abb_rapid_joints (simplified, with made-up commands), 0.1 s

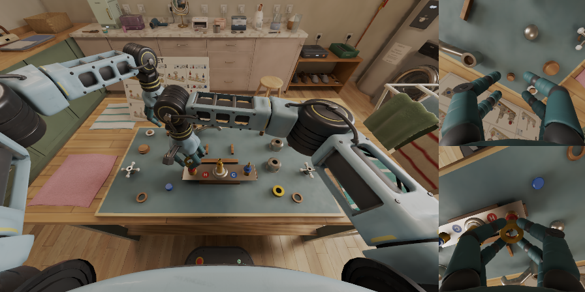R joints 89 -2 -87 83 -92 93 -167, 402 100 118, 0 -1 -100, 31 95 -1, 14, tips 19 -15 129, 19 15 129, -19 16 129, -19 -17 130. L joints 105 33 -107 69 -75 86 155, 581 220 147, 0 0 -100, -53 85 0, 34, tips 19 25 131, 19 -25 131, -19 -25 131, -19 25 131. Torso joints 700. Base. Head 0 51. Camera 131 2 534, 63 0 -78, 0 -100 0
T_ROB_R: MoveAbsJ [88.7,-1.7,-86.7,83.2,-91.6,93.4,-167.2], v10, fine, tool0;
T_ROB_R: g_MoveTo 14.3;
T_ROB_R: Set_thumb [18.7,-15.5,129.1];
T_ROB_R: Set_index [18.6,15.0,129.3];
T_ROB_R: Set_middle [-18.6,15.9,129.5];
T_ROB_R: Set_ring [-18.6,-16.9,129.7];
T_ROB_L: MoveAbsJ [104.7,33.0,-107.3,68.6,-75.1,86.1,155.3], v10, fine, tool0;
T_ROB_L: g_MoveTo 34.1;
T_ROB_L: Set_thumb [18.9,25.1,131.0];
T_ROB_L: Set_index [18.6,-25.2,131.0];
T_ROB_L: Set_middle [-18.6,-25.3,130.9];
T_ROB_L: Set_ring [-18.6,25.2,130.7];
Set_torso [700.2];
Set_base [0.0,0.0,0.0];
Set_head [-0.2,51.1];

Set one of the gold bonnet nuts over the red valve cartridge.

T_ROB_R: MoveAbsJ [87.3,-1.6,-88.0,83.5,-92.7,91.7,-167.6], v100, fine, tool0;
T_ROB_R: g_MoveTo 0.1;
T_ROB_R: Set_thumb [17.8,-9.5,127.1];
T_ROB_R: Set_index [19.6,3.6,124.2];
T_ROB_R: Set_middle [-17.6,1.7,123.7];
T_ROB_R: Set_ring [-17.6,-1.4,123.5];
T_ROB_L: MoveAbsJ [104.7,33.0,-107.3,68.7,-75.1,86.1,155.3], v10, fine, tool0;
T_ROB_L: g_MoveTo 33.9;
T_ROB_L: Set_thumb [19.0,24.5,131.1];
T_ROB_L: Set_index [18.6,-25.1,131.2];
T_ROB_L: Set_middle [-18.6,-25.5,130.9];
T_ROB_L: Set_ring [-18.6,25.4,131.1];
Set_base [0.0,0.1,0.0];
